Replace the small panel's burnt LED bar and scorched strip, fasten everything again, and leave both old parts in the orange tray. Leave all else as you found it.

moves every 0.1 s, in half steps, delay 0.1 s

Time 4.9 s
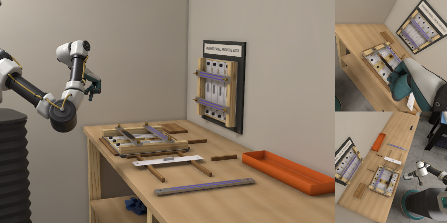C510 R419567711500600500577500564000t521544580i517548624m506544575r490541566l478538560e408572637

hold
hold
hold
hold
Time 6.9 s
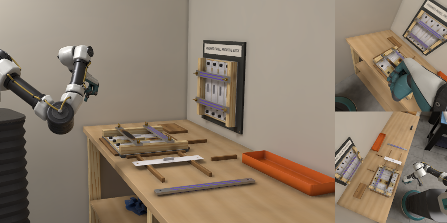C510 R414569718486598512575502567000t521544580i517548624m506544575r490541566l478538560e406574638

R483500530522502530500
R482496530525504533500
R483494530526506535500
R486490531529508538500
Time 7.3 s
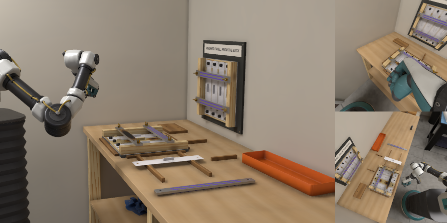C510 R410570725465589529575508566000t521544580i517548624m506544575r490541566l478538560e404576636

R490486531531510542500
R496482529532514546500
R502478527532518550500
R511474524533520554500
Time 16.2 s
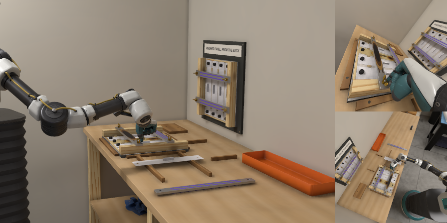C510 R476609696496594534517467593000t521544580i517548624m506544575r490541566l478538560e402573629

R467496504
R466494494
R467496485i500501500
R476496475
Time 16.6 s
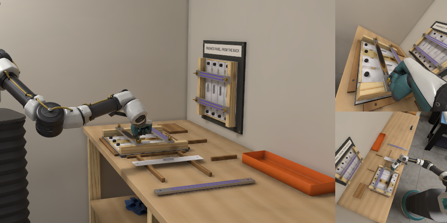C510 R471609696496594533517468593000t521544580i517550625m506544575r490541566l478538560e400573624

R487496471i501497499
R502494471i501495499
R514496475i501493498
R524496485
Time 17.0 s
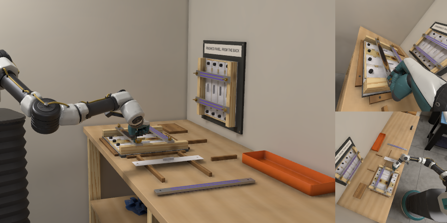C510 R469609691496594533516468593000t521544580i517553626m506544575r490541566l478538560e398568617

R531498492i500495498
R533496507i500495498
R530496517499500498500i500498499
R521496526
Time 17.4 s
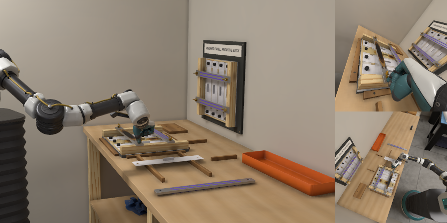C510 R475608690496594534516467593000t521544580i518543622m506544575r490541566l478538560e401570622

R509496531
R493496533i499505502
R481496529i499506503
R469496520i498508503
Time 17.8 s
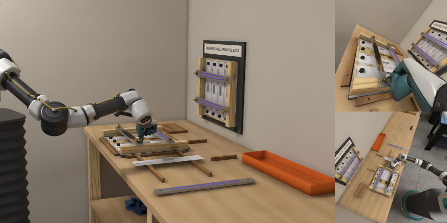C510 R477608694496594533516468593000t521544580i519540621m506544575r490541566l478538560e402573628

R462496508i499507502
R462496495
R464496484i499503500
R477496472i499503500
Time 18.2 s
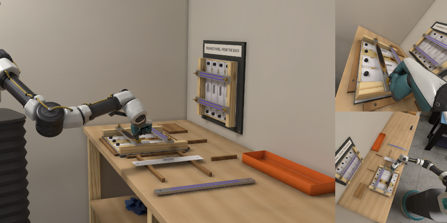C510 R471608696496594533516468593000t521544580i517548625m506544575r490541566l478538560e400572623

R490496467
R506498470
R517498477
R527496488
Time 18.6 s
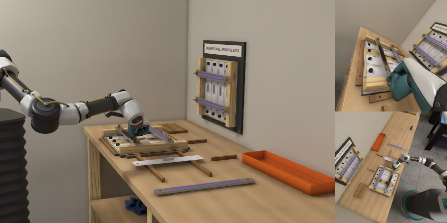C510 R470608690496594533516468593000t521544580i517549625m506544575r490541566l478538560e398568617

R533496498
R532496511
R527496520i499503501
R515496529
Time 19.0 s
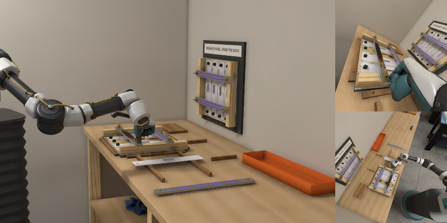C510 R476608690496594533516468593000t521544580i518545624m506544575r490541566l478538560e401570623

R504494533i499504501
R489496532i499504501
R478496526
R469496514i499504501
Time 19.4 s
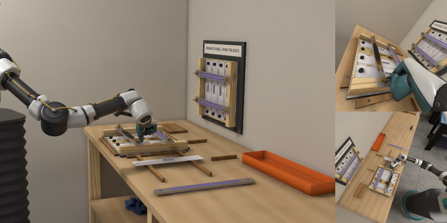C510 R476608695496594533516468593000t521544580i518545623m506544575r490541566l478538560e402573629

R465496503i499505501
R462496491i499505502
R465496481
R479496472i499504501
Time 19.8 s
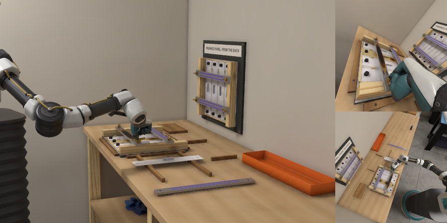C510 R471608695496594533516468593000t521544580i517550625m506544575r490541566l478538560e399572623

R492496469i499500500
R507496472i500498500
R519496476
R531496486i501495499
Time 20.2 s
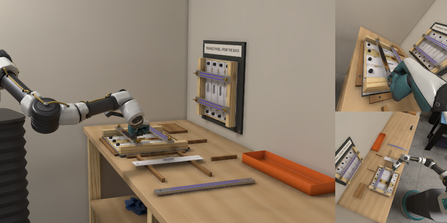C510 R470608690496594534516467593000t521544580i516553626m506544575r490541566l478538560e398568617

R535498497i501494498
R539498507
R529498521
R516496530i499504501
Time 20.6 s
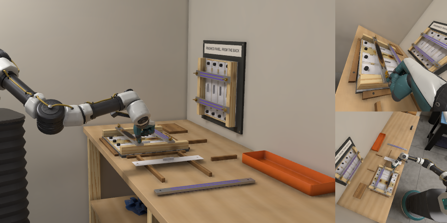C510 R476608690496594534516467593000t521543580i518544623m506544575r490541566l478538560e401570623

R502494533t500501500i499505502
R486494531i498507502
R475496524
R466498513i499504501
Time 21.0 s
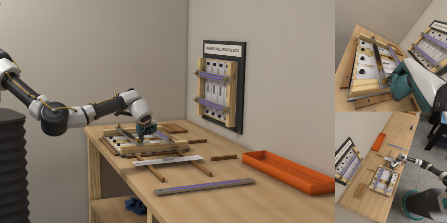C510 R476608695496594533516468593000t521544580i518545624m506544575r490541566l478538560e402573629

R461496500i499504501
R463496488i499505501
R468496478i499505502
R483496472
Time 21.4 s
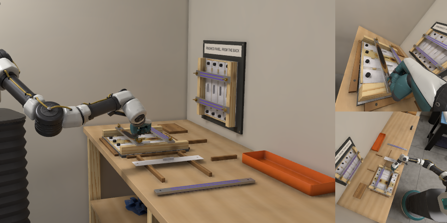C510 R471608696496594533516468593000t521544580i517548625m506544575r490541566l478538560e399572622

R495496470i499501500
R511496472i499501500
R522496479i500498500
R531496491i500497499
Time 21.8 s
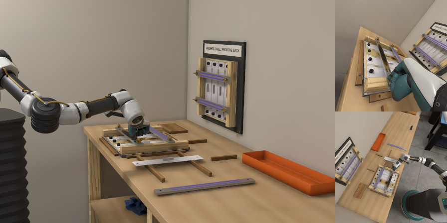C510 R470608690496594533516468593000t521544580i516554626m506544575r490541566l478538560e398568617

R535496502
R538496511i500498499
R526498524
R512496532i499502501
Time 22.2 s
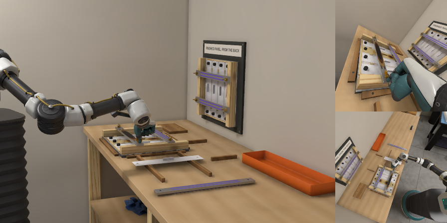C510 R476608690496594534516467593000t521544580i518545623m506544575r490541566l478538560e401570624

R497494533i499505502
R483494530
R473496525
R464496513i499505502
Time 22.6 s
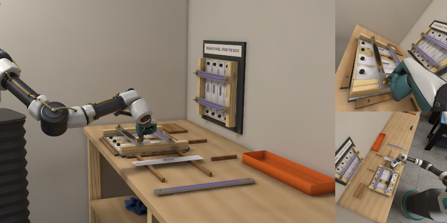C510 R476608695496594533516468593000t521544580i517546624m506544575r490541566l478538560e402573628

R461496500
R465496486
R474496476i500499500
R488496473i500498499
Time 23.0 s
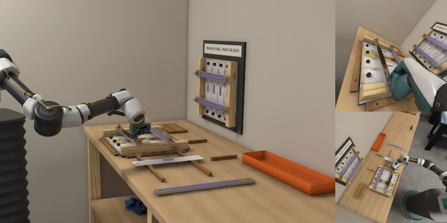C510 R470608695496594533516468593000t521544580i517550625m506544575r490541566l478538560e399572621

R500496472
R513498478i500499500
R520498486
R522496496
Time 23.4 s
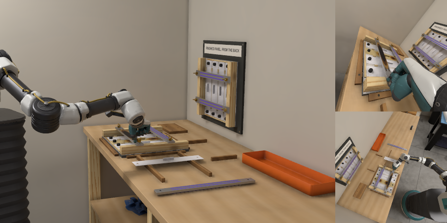C510 R471608689496594534516467593000t521544580i517547624m506544575r490541566l478538560e399567617

R520496503
hold
hold
R498496501
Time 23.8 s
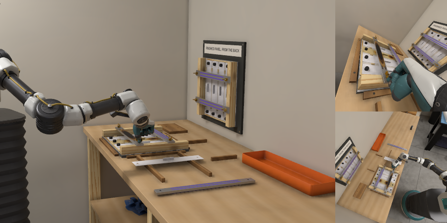C510 R474608689496594533516468593000t521544580i517546624m506544575r490541566l478538560e401569621

hold
hold
R493494498
R488488496
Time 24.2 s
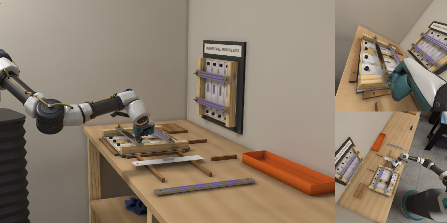C510 R474608689496594533516468593000t521544580i517547624m506544575r490541566l478538560e401570622

R493474503i500502501
R500464517i500501500
R509464535
R512470544
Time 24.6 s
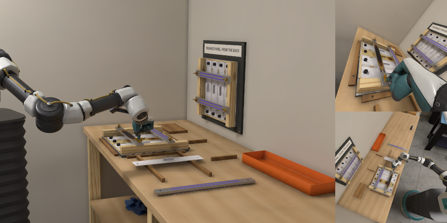C510 R474603691496594533516468593000t521544580i518547624m506544575r490541566l478538560e401568620

R509482535
Ri500502501
hold
hold
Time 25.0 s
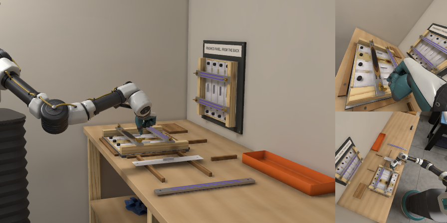C510 R476601696496594533516468593000t521544580i518547624m506544575r490541566l478538560e403571627

hold
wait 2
Rt500500508i499509502
Rt498492529i497527504
Rt496468542i497546502
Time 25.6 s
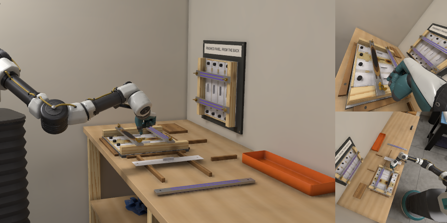C510 R476601696496594533516468593000t521544582i518549625m506544575r490541566l478538560e403571627

Rt495450533i498550497l501500500
Rt497457515i500535495
Rt498473501
Rt499487498
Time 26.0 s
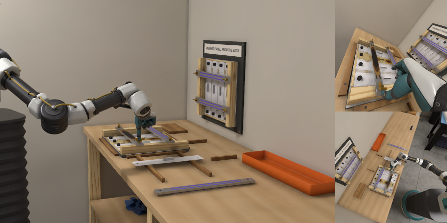C510 R476601696496594533516468593056t516501625i515599626m506544575r490541566l478539560e403571627

hold
hold
R497498499498502501500t500508501i500496501
R497500499496504500500t500511501i500489501
R496504500492510501500t500513500i500488501
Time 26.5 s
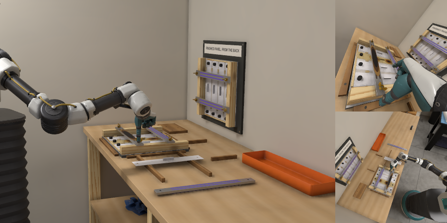C510 R476601696496594533517468593069t515490624i515604624m506544575r490541566l478538560e403571627

R493506498487514500500t500511497i500487495
R493506498484516502500t500511490i500487487
R492508497481518501500t501513483i501487483
R493510498481520501500i501490488
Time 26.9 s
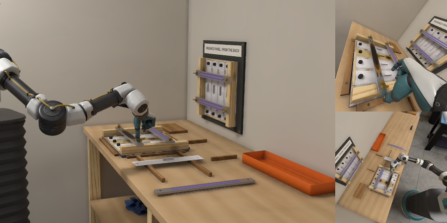C510 R475603695498596527523474594046t515505623i515588623m506544575r490541566l478538560e401572625

R493510498479522501500t501511491i501490494
R495506498479522501500t501511497i501490499
R495504498479520501500t501512499i501490500
R493504498483518500500i501495500
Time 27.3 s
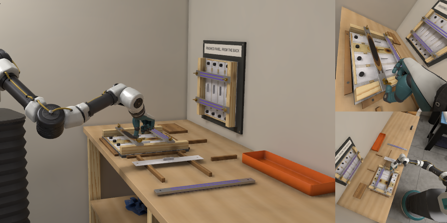C510 R475605694500599513538489592021t517521607i517571607m506544575r490541566l478538560e399575626

R495504498485516501500t500500501i500500499
R495506498489512500500t499496500i500498499m500500498r500500499l501501499
R496506500492506501500t500499500i500498500m500500499r500499500l501501500
R496506501496502500500t500503500
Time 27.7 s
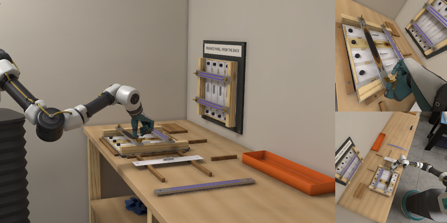C510 R474607693500600502549498587014t517526607i517567607m506544574r490541566l479539560e398579630

R498504501t501504500m500500501
R498506501t500502499i500497500r500500499l500500499
R498508501t500501499i500500501r500501500l500499500
R496508501t500501499i500498499r500501499l500500499
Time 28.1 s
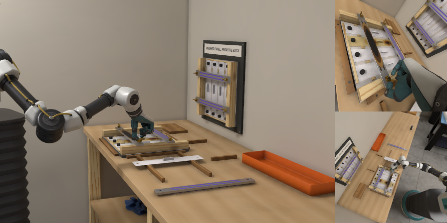C510 R474609693500600500549500587010t517529606i518564607m506544574r490540566l479539560e398580631

R496506500t500501500i500501500r500500501l500500501
R496506500
R498506501
R498504501
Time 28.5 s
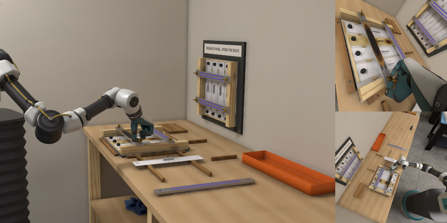C510 R474611693500600500549500587009t517530606i518564608m507544574r490540566l479539560e397581631

R498500501l500500499
Rr500500499
Rt500504500i500495500
hold
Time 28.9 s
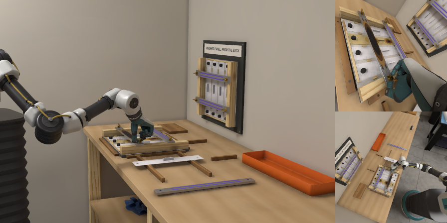C510 R474612693500600500549500587009t517530606i518564608m507544574r490540566l478539560e397581631

Rt500504500i500495500
Rt500501500i500495500
Rt500497500i500499500
Rt501500499i501498498
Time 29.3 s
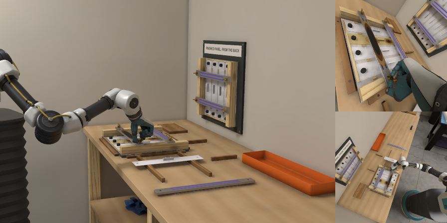C510 R474612693500600500549500587003t517533606i518559608m507544574r490540566l478539559e397581631

Rt501504498i501496497m500500497r500500497l501500498
Rt501506497i501494496
R498498501500498500500m500500497r500500497l501501497
R498496501500486500500t500506498i501494498m500500497r500500497
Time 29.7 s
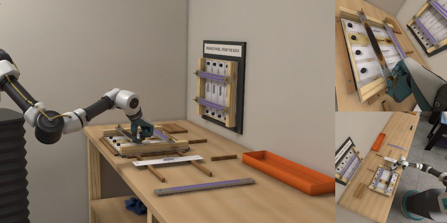C510 R474612693500600500549500587003t518533606i519558607m507544572r490540564l479539558e397582631

R497496503500470500500m500500497l501500498
R497496503500462500500t501504498m500500497r500500497l500500498
R499494503500460500500t501502499i501496499m500500497l500500498
R498494501500460500500t500501500i500497499m500500497r500501498l500500498
